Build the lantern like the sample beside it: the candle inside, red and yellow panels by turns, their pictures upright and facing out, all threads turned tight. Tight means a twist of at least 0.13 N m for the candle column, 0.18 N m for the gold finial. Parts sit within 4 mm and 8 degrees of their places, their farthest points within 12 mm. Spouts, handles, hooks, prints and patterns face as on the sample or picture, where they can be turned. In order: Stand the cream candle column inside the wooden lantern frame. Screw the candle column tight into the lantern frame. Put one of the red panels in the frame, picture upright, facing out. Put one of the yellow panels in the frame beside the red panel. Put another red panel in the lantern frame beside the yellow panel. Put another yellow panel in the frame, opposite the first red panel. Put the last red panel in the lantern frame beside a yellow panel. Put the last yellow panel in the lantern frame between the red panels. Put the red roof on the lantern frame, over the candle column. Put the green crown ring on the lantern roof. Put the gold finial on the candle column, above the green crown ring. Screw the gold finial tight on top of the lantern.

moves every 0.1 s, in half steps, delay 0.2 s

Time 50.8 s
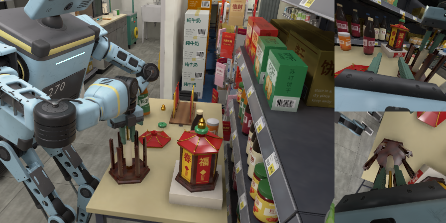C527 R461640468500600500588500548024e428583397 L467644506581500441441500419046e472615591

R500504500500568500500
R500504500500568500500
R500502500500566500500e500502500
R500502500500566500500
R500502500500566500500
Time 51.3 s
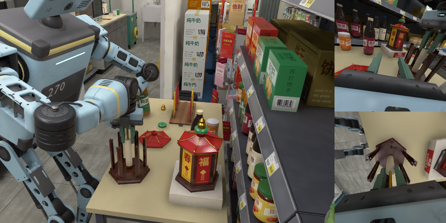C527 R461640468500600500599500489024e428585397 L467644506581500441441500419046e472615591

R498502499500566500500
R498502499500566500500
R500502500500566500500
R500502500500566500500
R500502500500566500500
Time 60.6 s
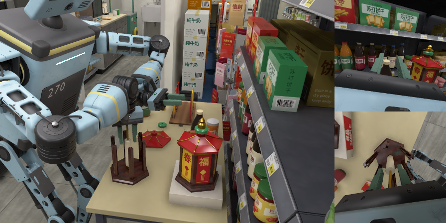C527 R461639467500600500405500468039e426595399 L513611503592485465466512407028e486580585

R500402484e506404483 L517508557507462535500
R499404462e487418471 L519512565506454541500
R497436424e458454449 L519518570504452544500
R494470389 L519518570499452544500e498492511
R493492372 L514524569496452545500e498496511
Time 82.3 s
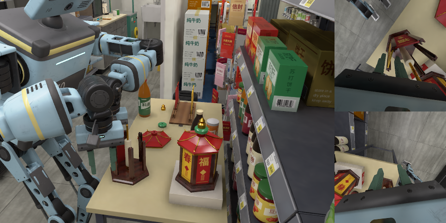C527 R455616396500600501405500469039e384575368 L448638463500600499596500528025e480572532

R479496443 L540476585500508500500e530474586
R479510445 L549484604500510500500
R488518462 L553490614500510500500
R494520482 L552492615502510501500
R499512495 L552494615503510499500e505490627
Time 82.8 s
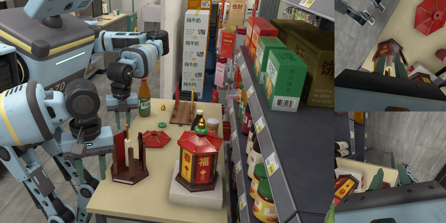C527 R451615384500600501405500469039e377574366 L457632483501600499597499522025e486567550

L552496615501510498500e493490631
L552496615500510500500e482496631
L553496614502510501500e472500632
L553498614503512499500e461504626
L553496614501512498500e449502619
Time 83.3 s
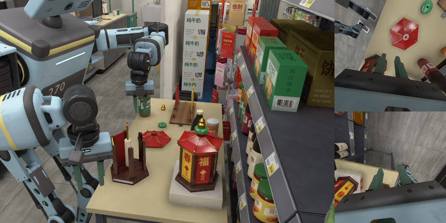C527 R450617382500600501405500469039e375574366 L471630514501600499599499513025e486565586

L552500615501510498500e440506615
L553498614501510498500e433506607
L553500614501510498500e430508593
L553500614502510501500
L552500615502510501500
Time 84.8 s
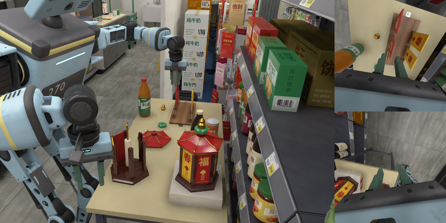C527 R450617382500600501405500469039e375574366 L509633602503600499599497485025e443572642

hold
L500500500
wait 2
L501506498
L501514498
L501524498
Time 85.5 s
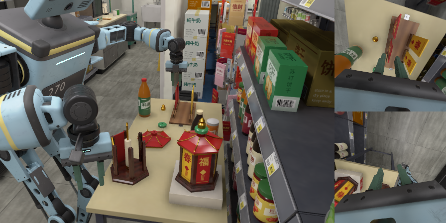C527 R450617382500600501405500469039e375574366 L510635603503600499599497485025e442572642

L500528500
L500526500
L500518500
hold
hold
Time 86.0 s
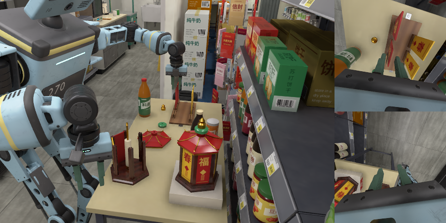C527 R450617382500600501405500469039e375574366 L510641603503600499599497485025e443573642

hold
L501500498500500500475
hold
hold
hold
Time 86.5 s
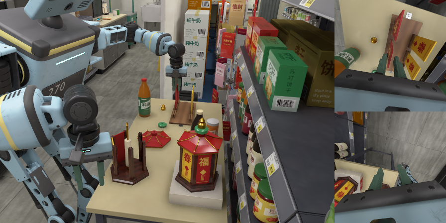C527 R450617382500600501405500469039e375574366 L510642603503600499599497485012e443573641

hold
hold
L500488500
L498474499
L494456487500496500500
L490444470500492500500
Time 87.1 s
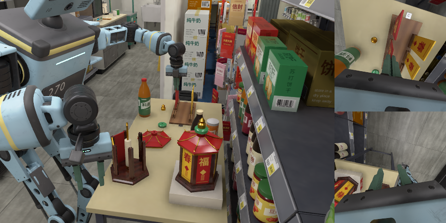C527 R450617382500600501405500469039e375574366 L510640603503600499599497485002e443573641

L480438441500484500500
L470440414499476502500e527486486
L464442401501472503500e538480479
L463444398501472503500e545478471
L461448397499470502500e549476464
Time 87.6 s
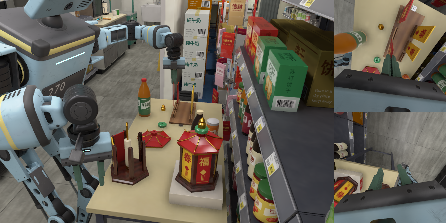C527 R450617382500600501405500469039e375574366 L505625588503600500600497499002e445571640

L463448396498470499500
L463448396500470500500
L463450396499470502500
L463450396499470502500
L461450397499470502500e556458431
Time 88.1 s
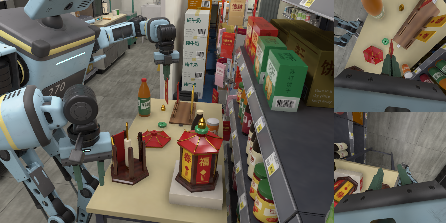C527 R450617382500600501405500469039e375574366 L495611561502600501597498526002e459564631

L463450396499470502500e551454419
L463452396497470501500e545454413
L463452396497468501500e539452412
L463454396499468502500e533450403
L464452394500470500500e526448399
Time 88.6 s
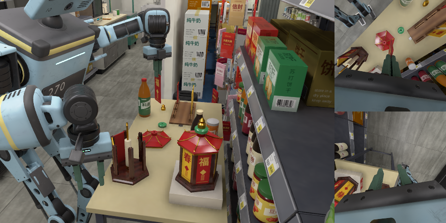C527 R450617382500600501405500469039e375574366 L485598533501600501586498551002e474553610

L461458395500470500500e519456395
L462456393498470499500e508452397
L462466393499468502500e502460396
L461466390497468501500e493462391
L459472389497468501500e486466388
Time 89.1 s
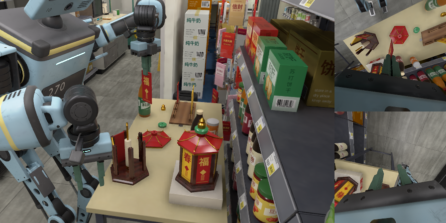C527 R450617382500600501405500469039e375574366 L475586504501600501568499573002e480540583

L460480387498468499500e478470389
L460490387498468499500e472478387
L459508389497468501500e470492391
L462526393497470501500e469504397
L467554408498474499500e476522408
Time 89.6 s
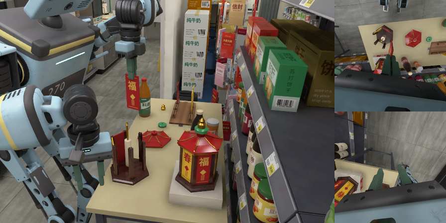C527 R450617382500600501405500469039e375574366 L464581471500600500540500592002e474531547

L473576425498478499500e483532424
L484586453499486502500e496538453
L493578477e503532476
L500558493498498499500e506524490
L501538498
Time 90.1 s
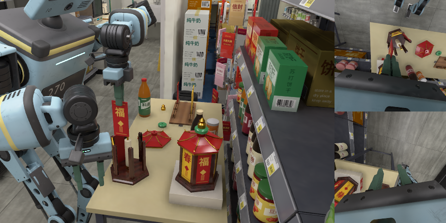C527 R450617382500600501405500469039e375575366 L458597454499600500524500597002e470537530

L500520500
hold
hold
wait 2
L501504503
L501508503
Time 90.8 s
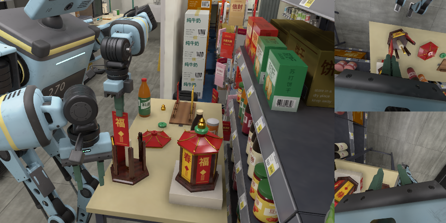C527 R450617382500600501405500469039e375574366 L458605453500600500524500597002e471541529

L500510500
L500508500
L500508500
L500508500
hold
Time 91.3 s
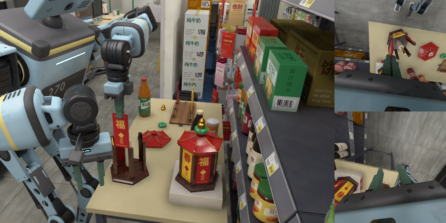C527 R450617382500600501405500469039e375574366 L458606454500600500524500597002e472541529

hold
hold
L500512500
L500528500
L500552500
L500572500
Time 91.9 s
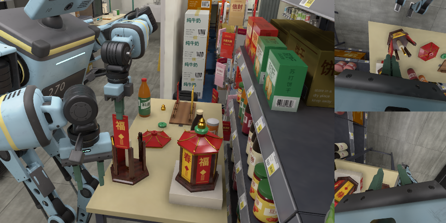C527 R450617382500600501405500469039e375574366 L458608454500600500524500597002e472542528

L500586500e506538487
L500590500e504540486
L500582500e504542489
L500570500e503538490
L502550501500502500500e501526491
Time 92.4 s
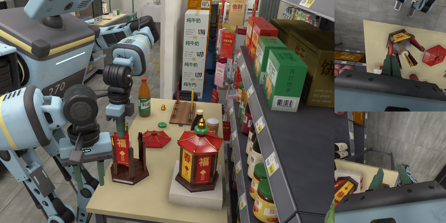C527 R450617382500600501405500469039e375574366 L458627453500600500524500597002e474552526

L500530500
L500512500
hold
hold
L500502500500500500523
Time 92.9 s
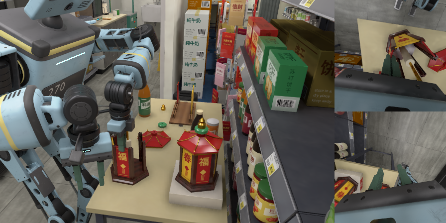C527 R450617382500600501405500469039e375574366 L458639453500600500525500597002e474558524

hold
L500500500
hold
hold
hold
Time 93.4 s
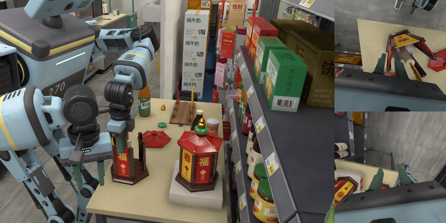C527 R450617382500600501405500469039e375574366 L458639453500600500525500597025e474558524

L500488500
L502474501
L502448504
L504428509500502500500
L512408523500506500500e506446536
L524400542502512501500e511440551
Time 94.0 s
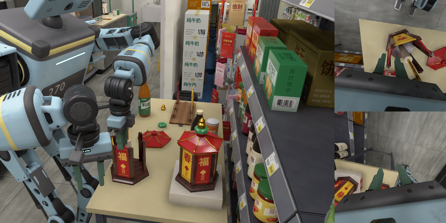C527 R450617382500600501405500469039e375574366 L458633454500600500525500597025e475555525

L536410564502520501500
L545430583502526501500
L552450597500530500500
L557468602500532500500e524488608
L558484605503534499500
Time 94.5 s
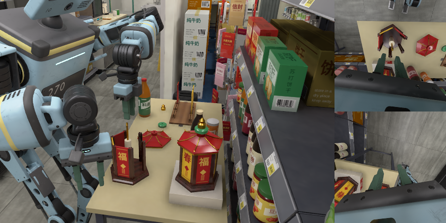C527 R450617382500600501405500469039e375575366 L465610467500600500538500592025e478543542

L559494608503534499500
L559504608502534501500
L560510609502532501500e500518608
L559516608501532498500
L558520605501534498500
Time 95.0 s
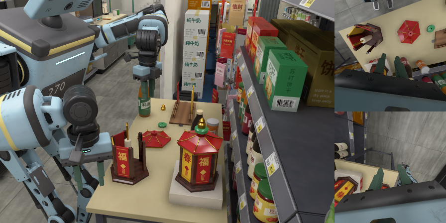C527 R450617382500600501405500469039e375574366 L480606496500600500565500576025e483544572

L558524605503534499500
L558526605503534499500e477530592
L558526605501534498500e472524586
L556526604501532498500e467528578
L556528604500532500500e467528571
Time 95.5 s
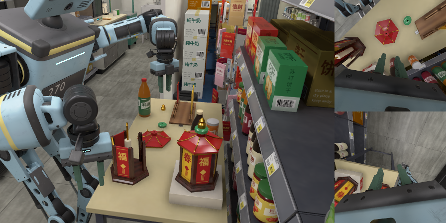C527 R450617382500600501405500469039e375574366 L496611524501600500585499553025e479552599

L558530605500534500500
L558532605501534498500
L559530603501532498500
L557530602501532498500
L557530602501534498500
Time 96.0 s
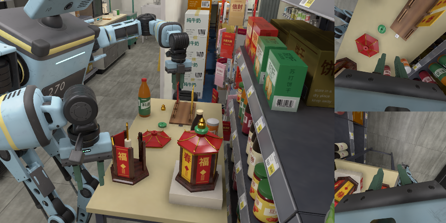C527 R450617382500600501405500469039e375574366 L512620556502600500597498522025e468561621

L556534604501534498500e476512528
L554536600501532498500
L548534587501528498500
L538534569501522498500
L525530541501514498500
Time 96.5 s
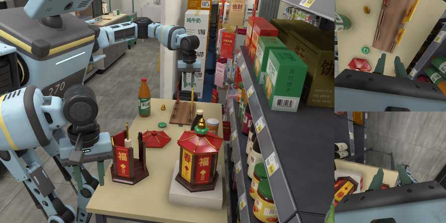C527 R450617382500600501405500469039e375574366 L526628581502600499600498496025e463565627

L510524518
L502514504500502500500
hold
hold
hold
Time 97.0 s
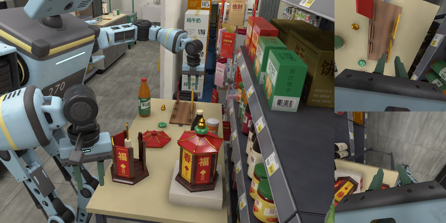C527 R450617382500600501405500469039e375574366 L531635591503600499599497484025e463568627

hold
L501506498
L499514497
L498524499
L500528500
L500526500
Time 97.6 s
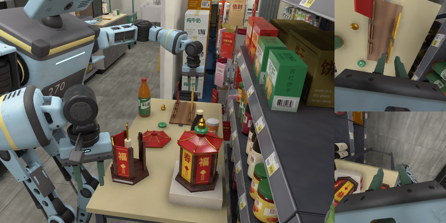C527 R450617382500600501405500469039e375574366 L531637591503600499599497484025e463568627

L501518498
hold
L500502500
hold
hold
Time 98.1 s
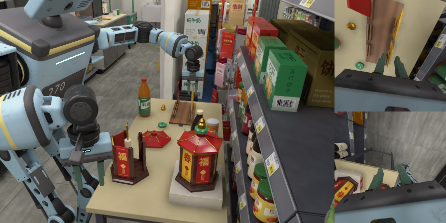C527 R450617382500600501405500469039e375574366 L531642591503600499599497484025e464570626

L500500500500500500475
hold
hold
hold
hold
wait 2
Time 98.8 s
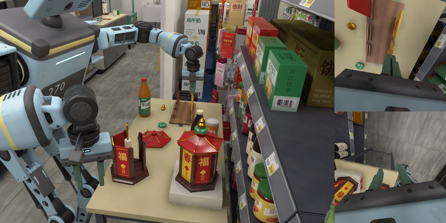C527 R450617382500600501405500469039e375574366 L531642591502600499599497485002e464570626

hold
L500488500
L499472497500498500500
L491454483500490500500
L482446464500480500500e501476498
L469446432500464500500
L456452406500448500500
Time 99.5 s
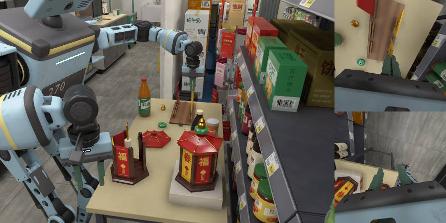C527 R450617382500600501405500469039e375574366 L530635588503600499599497489002e463568627

L450460393501442503500
L451462391499440502500e528476465
L449464390499438502500e529470459
L447466391499438502500e533474452
Re500498500 L448466389499438502500e536474445
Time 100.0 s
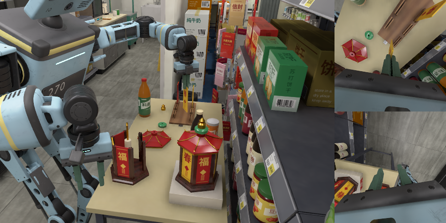C527 R450617382500600501405500469039e375574366 L518623562502600501593498537002e467562622

L447472391499438502500e537476436
L452462387498438499500e532464431
L448474389499438502500e533472422
L449466387497438501500e529468417
L448470389497438501500e522468413
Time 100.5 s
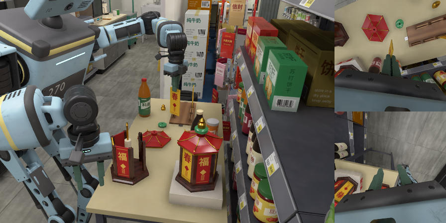C527 R450617382500600501405500469039e375574366 L505615533501600502559498581002e477555606

L449470390497438501500e516464407
L449470390500438500500e511464401
L448472389500438500500e505468395
L449476387498438499500e498472391
L449476387498438499500e489470395
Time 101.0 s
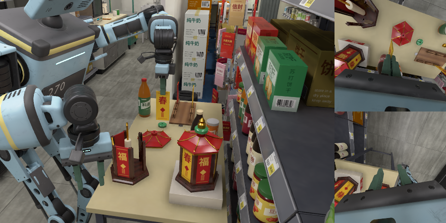C527 R450617382500600501405500469039e375574366 L491606503500600501506499600002e483545581

L448478389497438501500e481472393
L449482387497438501500e471474389
L449486390498438499500e466482391
L454500402498444499500e467496403
L462508419498456499500e469500420
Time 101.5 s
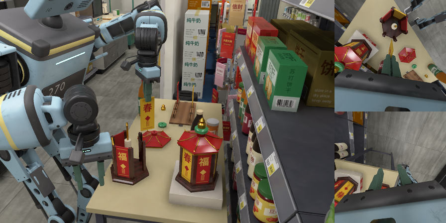C527 R450617382500600501405500469039e375574366 L478601472499600501451499587002e479537551

L478520452498472499500e482508452
L492520479498486499500
L500516496
L500504500
hold
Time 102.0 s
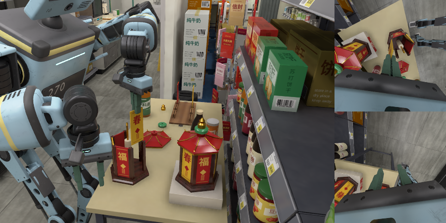C527 R450617382500600501405500469039e375574366 L471604457500600500428500569002e473538534

hold
L500500500
L500502500
L500506500
L498510499
L498510499
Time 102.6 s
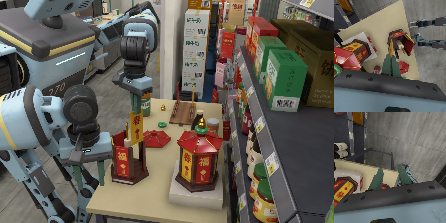C527 R450617382500600501405500469039e375574366 L471605457500600500428500569002e473539534

L500510500
L502510501
hold
L500502500
hold
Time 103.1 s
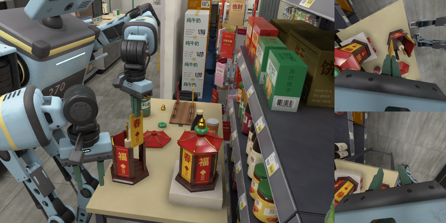C527 R450617382500600501405500469039e375574366 L471607457500600500428500569002e474540533

hold
L500512500
L500528500
L499552502
L499574502e509532489
L500586500e507538485
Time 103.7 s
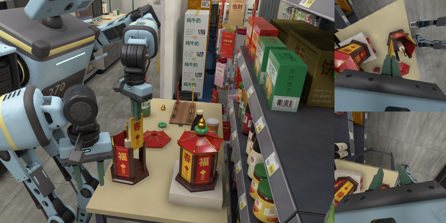C527 R450617382500600501405500469039e375574366 L471611457500600500428500569002e474541533

L500588500e508546484
L500582500e507544488
L500572500e504538489
L500548500e502526492
L500530500e500514496
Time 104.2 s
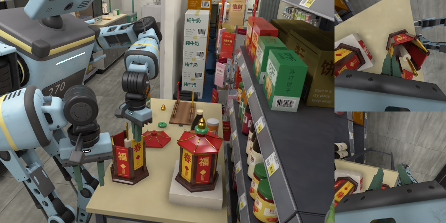C527 R450618382500600501405500469039e375574366 L471634457500600500428500569002e476552530

hold
L500504500
hold
hold
L499502502502500501523
hold
